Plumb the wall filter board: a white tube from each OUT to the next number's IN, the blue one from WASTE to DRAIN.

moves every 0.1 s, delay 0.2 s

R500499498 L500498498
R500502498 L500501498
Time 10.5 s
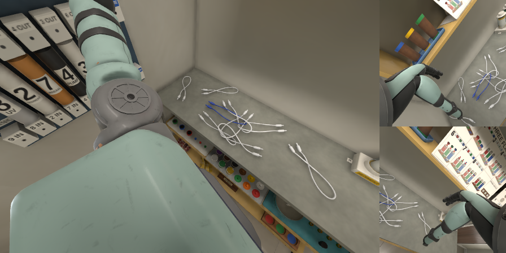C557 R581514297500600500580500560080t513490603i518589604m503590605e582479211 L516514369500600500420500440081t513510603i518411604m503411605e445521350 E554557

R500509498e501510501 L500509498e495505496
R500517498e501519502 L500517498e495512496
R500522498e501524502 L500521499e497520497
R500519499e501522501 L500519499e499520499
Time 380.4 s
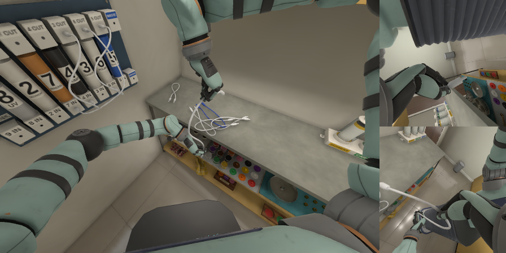C549 R512556325483596523570528435000t511538605i514544606m505538553e568496303 L519632326573564522466506594000t513465604i517452605m504460605e428577297 E492548

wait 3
Lt500496498m500501499
Lt500501499i500500499m499495500
Lt500508500i500495500m499488500
Lt500510501i500493501m500486501
Lt500510501i500494501m500489501
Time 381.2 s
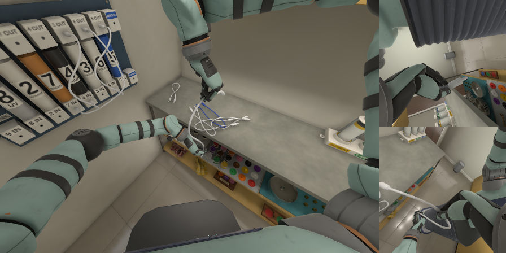C549 R512556325483596523570528435000t511538605i514544606m505538553e568496303 L519632326573564522466506594000t513467603i517451605m504458605e428577297 E492548

Lt500505500
Lt500502500m500498500
hold
hold
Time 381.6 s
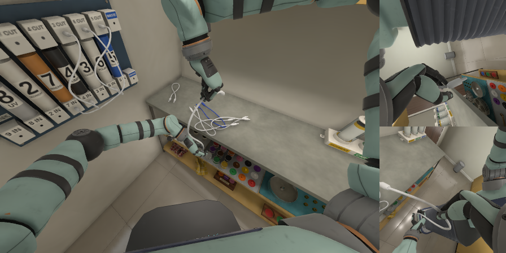C549 R512556325483596523570528435000t511538605i514544606m505538553e568496303 L519632326573564522466506594018t513476604i518445606m503445606e428577297 E492548

L499500498
L498500498t500496500i500506500m500505500
hold
Lt500496501i500507500m500506500
Lt499496500i500507499m500506499
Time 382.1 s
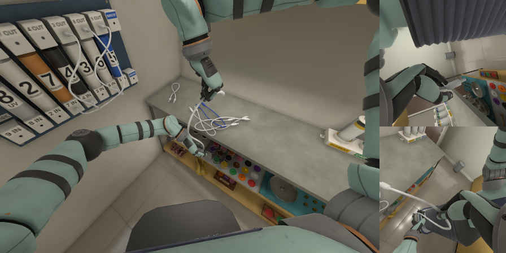C549 R512556325483596523570528435000t511538605i514544606m505538553e568496303 L518632326573564522466506594015t513475604i518447606m503447606e427577297 E492548

Lt499496500i500507500m500506500
Lt500499500i500502500m500505500
Li500501499m500505500
Lt501492498i500508497m500501499
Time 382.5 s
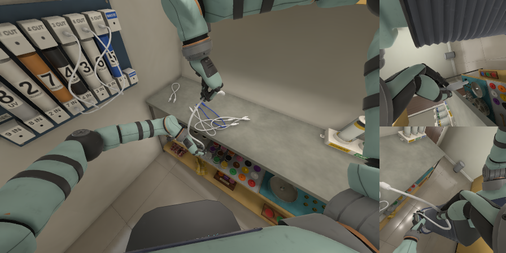C549 R512556325483596523570528435000t511538605i514544606m505538553e568496303 L518632326573564522466506594006t512472605i518453607m503454605e427577297 E492548

Lt502484495i499510496m500501498
Lt502477492i499513494m500504497
Lt503477492i499514494
hold
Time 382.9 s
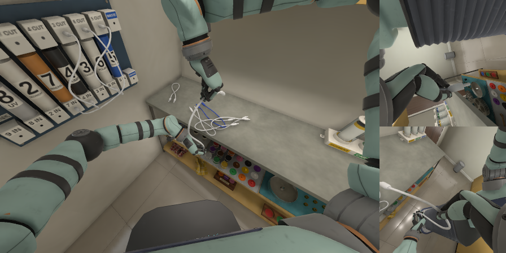C549 R512556325483596523570528435000t511538605i514544606m505538553e568496303 L518632326573564522466506594003t512472605i518457606m503457604e427577297 E492548

Lm501503499
Lt505487496i503508497m501501500
Lt504492498i503505498m500499501
hold
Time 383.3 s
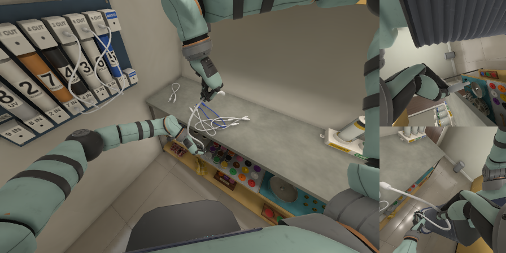C549 R512556325483596523570528435000t511538605i514544606m505538553e568496303 L518632326573564522466506594000t509468604i514459605m504460603e427577297 E492548

Lm500501500
Li499505498
Lt503490497
hold
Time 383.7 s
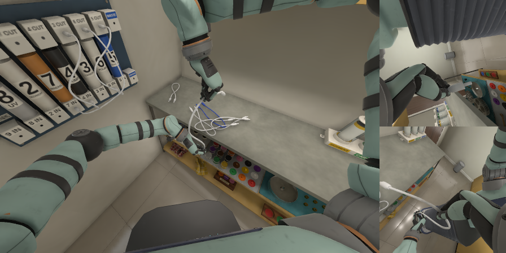C549 R512556325483596523570528435000t511538605i514544606m505538553e568496303 L518632326573564522466506594000t510468604i518459605m504458605e427577297 E492548

R500492499
R500479499
R500470498
R500468498
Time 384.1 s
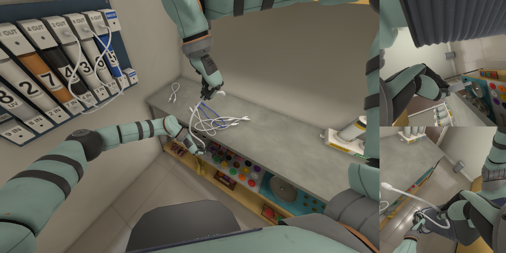C549 R513553325483596523570528435000t511538605i514544606m505538553e567495302 L518632326573564522466506594000t510468604i517459605m504459605e427577297 E492548

R499467498
R499467498 Li500506498
R500467499 Lt504487496i500508497m500501499
R500464498 Lt506487496i499508497m500503499
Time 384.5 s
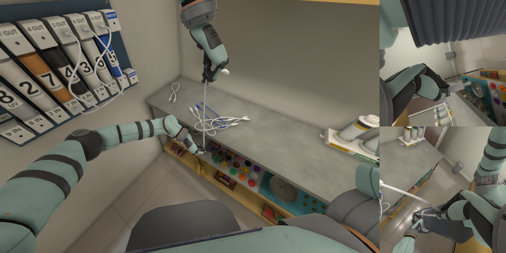C549 R512540325483596523570528435000t511539605i514545606m505538553e566490297 L518631326574564522466506594000t508468604i517458605m504459604e427577297 E492548

R500467498i506471484 Lt504487496i499507497m500504498
R500469498 Lt504486494i498508496m500505497
R500470499500500500500 Lt505484494i499509496m500506497
R500473499 Li498506497
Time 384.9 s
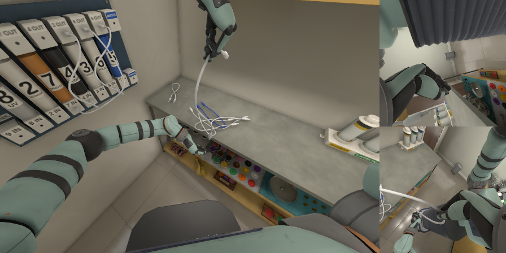C549 R512526325483596523570529435000t511539605i514545606m505538553e563483291 L518632326573564522466506594000t510464603i518463604m503458605e427577297 E492548

R500480499 Li498504498
R500487499 Lt504489495i499504498
R500493499 Lt503496499i498498501m501504499
R500496498 Lt502501501i500495502m501502500
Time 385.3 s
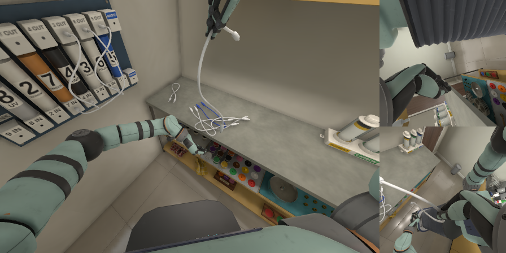C549 R512515325482596523570529435000t511539605i514545606m505538553e557479285 L518632326573564522466506594000t510461603i519465603m502457605e427577297 E492548

hold
Lt502501500m500502499
Lt502501500i501497501m500502499
hold
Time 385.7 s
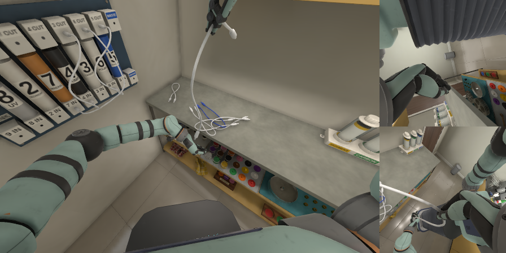C549 R512514325482596523570529435000t511539605i514545606m505538553e556478283 L518632326573564522466506594000t510463604i518462604m503457606e427577297 E492548

R500499499 Lt502500500i501498501
hold
hold
hold
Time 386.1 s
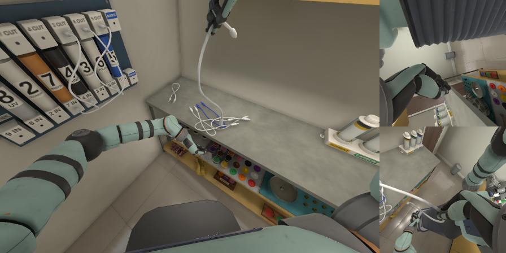C549 R512514325482596523570529435000t511539605i514545606m505538553e556478283 L518632326573564522466506594000t510463603i519462604m503457606e427577297 E492548

hold
Lt501500500
hold
Lm501502499
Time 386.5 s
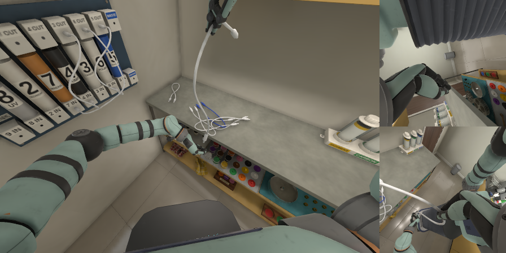C549 R512514325482596523570528435000t511539605i514545606m505538553e556478283 L518632326573564522466506594000t510463603i519461604m503457606e427577297 E492548

hold
hold
hold
hold
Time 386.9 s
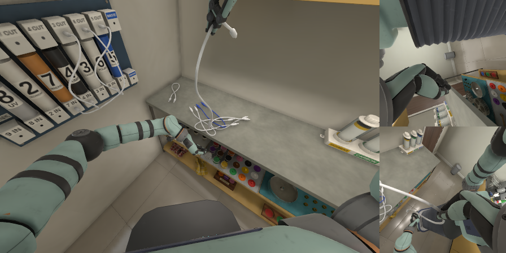C549 R512514325482596523570529435000t511539605i514545606m505538553e556478283 L518632326573564522466506594000t510463603i519461605m503457606e427577297 E492548

Lt501499499
hold
hold
Lt501498500m500503499
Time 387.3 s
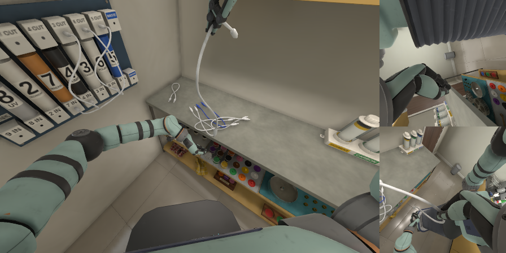C549 R512514325482596523570529435000t511539605i514545606m505538553e556478283 L518632326573564522466506594000t510464603i519460605m503457606e427577297 E492548

hold
hold
hold
Lt501499499
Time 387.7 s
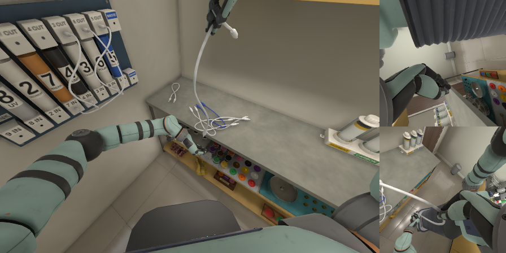C549 R512514325482596523570529435000t511539605i514545606m505538553e556478283 L518632326573564522466506594000t510464603i519460605m503457606e427577297 E492548

Lm500502499
hold
Lt501498500i500501500
hold
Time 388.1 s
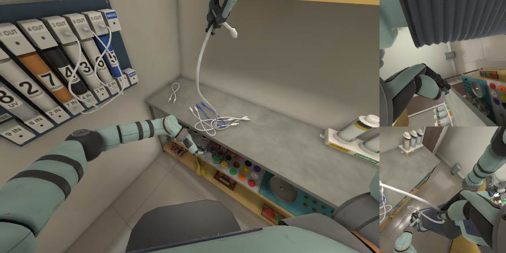C549 R512514325482596523570529435000t511539605i514545606m505538553e556478283 L518632326573564522466506594000t510464603i519460605m503457606e427577297 E492548

hold
Li500499500
Lt501499500
hold
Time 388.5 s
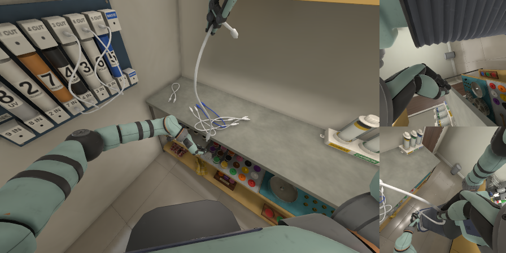C549 R512514325482596523570529435000t511539605i514545606m505538553e556478283 L518632326573564522466506594000t510464604i519461605m503457606e427577297 E492548

hold
Lt501499499
hold
hold
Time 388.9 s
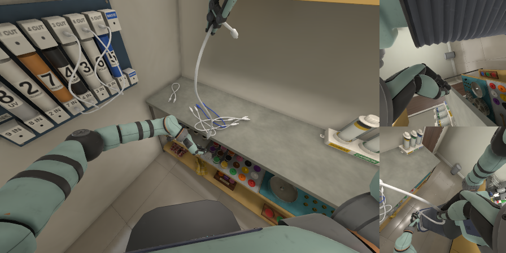C549 R512514325482596523570529435000t511539605i514545606m505538553e556478283 L518632326573564522466506594000t510464604i519462604m503458606e427577297 E492548

Lt501497499
Lm500502498
hold
hold
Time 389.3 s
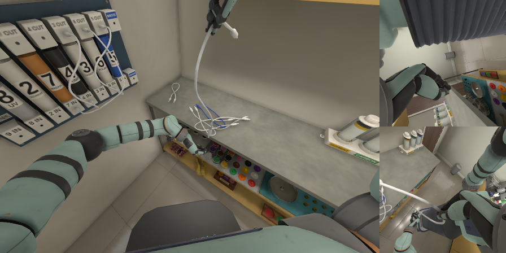C549 R512514325482596523570529435000t511539605i514545606m505538553e556478283 L518632326573564522466506594000t510464603i519462604m503458606e427577297 E492548

Lm501502499
hold
hold
hold
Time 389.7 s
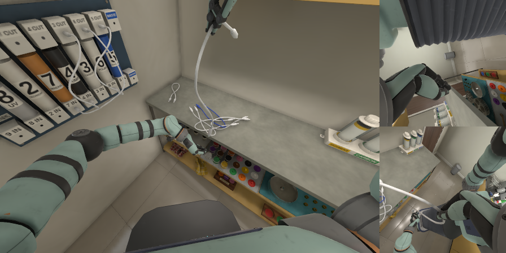C549 R512514325482596523570529435000t511539605i514545606m505538553e556478283 L518632326573564522466506594000t510464603i519462604m503458605e427577297 E492548

Lt501498499
hold
hold
hold
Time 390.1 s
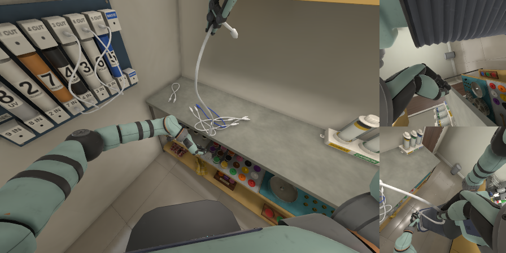C549 R512514325482596523570529435000t511539605i514545606m505538553e556478283 L518632326573564522466506594000t510464603i519462604m504457605e427577297 E492548

hold
Li501498501
L499495499500501500500
L496479500t500503501i502494502m500498500
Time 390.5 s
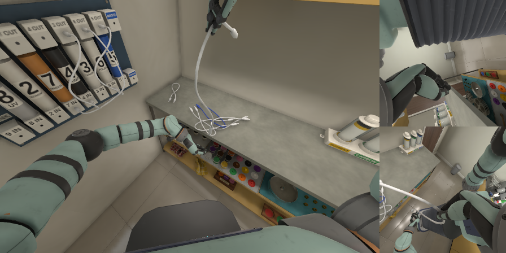C549 R512514325482596523570529435000t511539605i514545606m505538553e556478283 L518632326573564522466506594000t510464603i519462604m504457605e427577297 E492548

L492461501500502500500t500511501i501487502m500490500
L490453501500503500500t500516501i501483501m500486500
L491452501500503500500i500483501m500487500
L491452501500503500500t501508500i499490499
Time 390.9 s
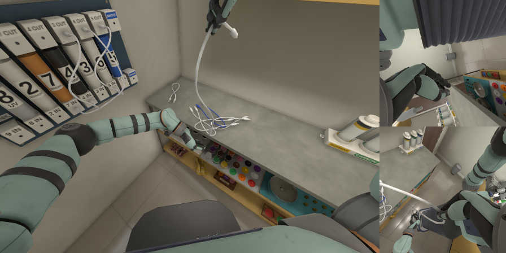C549 R512514325482596523570529435000t511539605i514545606m505538553e556478283 L516621326574564521468506595004t510470604i520454607m504452605e424572298 E492548

L491452501500503500500i498496498
L491452501500503500500
L492454501t501500500i499500499
L495460502499502500500
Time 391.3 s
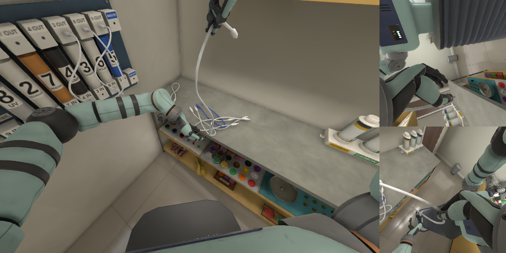C549 R512514325482596523570528435000t511539605i514545606m505538553e556478283 L511600327574565518472505596026t511480604i519442606m504442605e418559299 E492548

L501471502
L511491503500502499500t501499501i499500500
L519509503
L521516502500500500500
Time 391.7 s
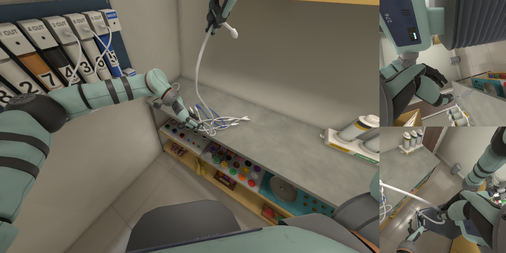C549 R512514325483596523570528435000t511539605i514545606m505538553e556478284 L511585329575565516475506597026t512480604i518442605m504442605e417550300 E492548

L518514502
L511509501
L506504500
L502501499
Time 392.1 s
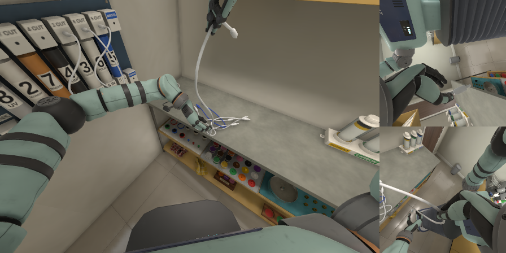C549 R512514325482596523570528435000t511539605i514545606m505538553e556478283 L518592330575565515475507597025t512479605i518442605m504442605e425553302 E492548

L501500498
hold
hold
hold
